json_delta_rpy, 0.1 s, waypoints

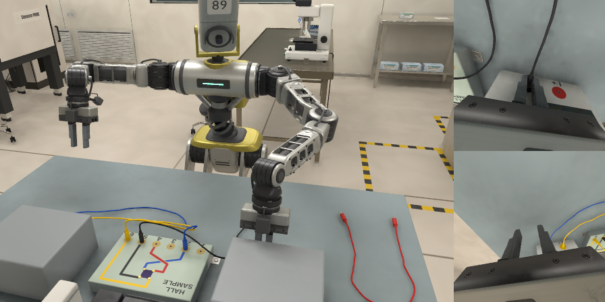R 373 -379 164, 26 0 -97, 0 100 0, 33. L 626 257 48, 25 0 -97, 1 100 0, 11. Base. Camera 1295 342 684, -86 -22 -46, -24 97 -2

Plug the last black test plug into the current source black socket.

{"right": {"position": {"x": 1.1, "y": 0.0, "z": -0.7}, "rotation": {"roll": -0.3, "pitch": 0.0, "yaw": -0.1}}, "left": {"position": {"x": 5.6, "y": 0.3, "z": 1.9}, "rotation": {"roll": -0.1, "pitch": -1.6, "yaw": 0.1}, "grip": 0.00}, "base": {"forward": 0.2, "left": 0.0, "turn_left": -0.1}}
